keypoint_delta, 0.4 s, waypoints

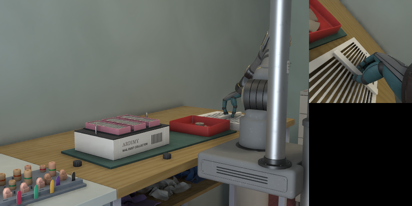R 330 344 1849, 0 100 0, -72 0 70, 14, tips 13 25 105, 18 52 106, 3 52 105. Base. Camera 385, 0 15 99, 100 1 0

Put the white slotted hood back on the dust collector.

R501500500489500510509500490t502520493i500487495m500494498 B500500500
